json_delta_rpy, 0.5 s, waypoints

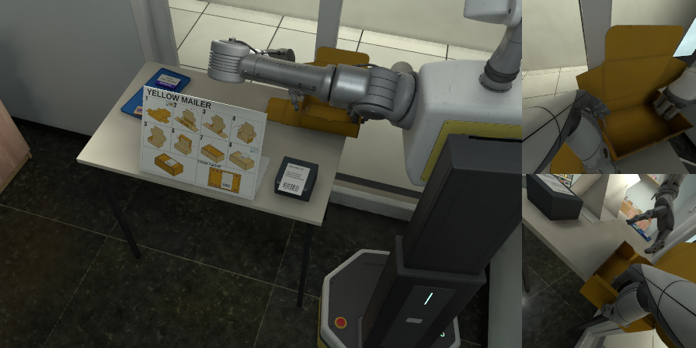R 473 198 824, 1 -7 -100, 3 100 -7, 3, tips 18 48 132, 25 68 135, 6 67 132, -11 65 130. L 480 423 904, -30 -49 -82, -95 17 25, 101, tips 8 13 132, 24 -104 135, 6 -105 135, -12 -106 131. Base. Camera -787 406 2090, 61 8 -79, 12 -99 -1

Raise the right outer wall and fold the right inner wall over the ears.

{"right": {"position": {"x": 16.3, "y": 15.7, "z": 0.1}, "rotation": {"roll": -0.4, "pitch": -0.1, "yaw": 4.5}, "grip": 0.00, "thumb": {"thumb_x": -6.0, "thumb_y": 28.0, "thumb_z": -15.0}, "index": {"index_x": -1.8, "index_y": -15.2, "index_z": -5.2}, "middle": {"middle_x": -0.4, "middle_y": -8.4, "middle_z": -3.9}, "ring": {"ring_x": 0.0, "ring_y": -4.0, "ring_z": -1.0}}, "left": {"position": {"x": -7.1, "y": -34.1, "z": 29.1}, "rotation": {"roll": 15.0, "pitch": -5.3, "yaw": -12.8}, "grip": 0.64, "thumb": {"thumb_x": 3.1, "thumb_y": -17.2, "thumb_z": 2.1}, "index": {"index_x": 0.8, "index_y": 20.0, "index_z": 0.0}, "middle": {"middle_x": 0.0, "middle_y": 20.9, "middle_z": -0.1}, "ring": {"ring_x": 0.0, "ring_y": 21.0, "ring_z": -0.1}}, "base": {"forward": 0.1, "left": 0.1, "turn_left": 0.0}}
